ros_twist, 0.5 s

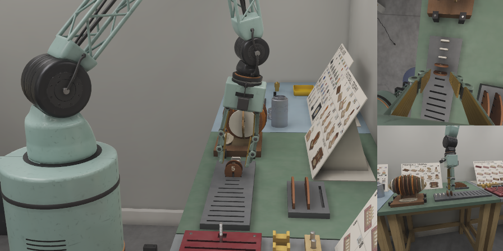R 391 -416 67, 1 15 -99, -1 -99 -15, 66. Base. Camera -1321 -517 700, 95 13 -29, 13 -99 -3

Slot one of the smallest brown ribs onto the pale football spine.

twist: {linear: {x: -0.002, y: 0.008, z: -0.064}, angular: {x: 0.00, y: 0.00, z: 0.00}}
gripper: {position: 0.066}
cmd_vel: {linear: {x: 0.000, y: 0.000}, angular: {z: 0.000}}
